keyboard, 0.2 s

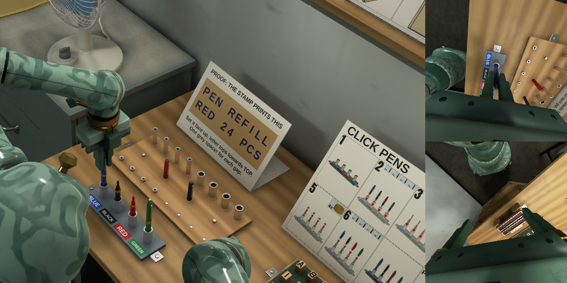R 79 915 511, 0 100 0, -21 0 98, 110. L -139 1034 1020, -1 100 0, 75 1 67, 11. Base. Camera 1159, 7 68 73, 99 -10 0

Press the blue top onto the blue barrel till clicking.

L> x11
